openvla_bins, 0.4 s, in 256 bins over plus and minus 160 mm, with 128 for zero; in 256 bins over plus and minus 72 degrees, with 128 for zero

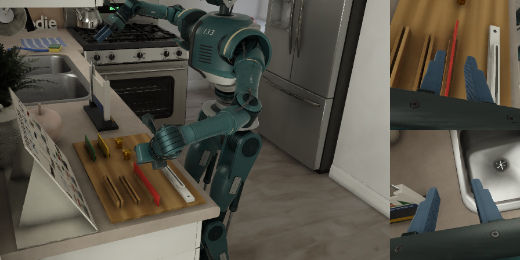R -420 -399 1898, -71 70 -5, -43 -39 82, 43. L -136 85 1241, -36 28 89, 91 -11 41, 26. Base. Camera 696, 6 -91 -40

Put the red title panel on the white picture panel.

128 128 128 128 128 128 99 126 135 135 128 128 128 61 128 128 128
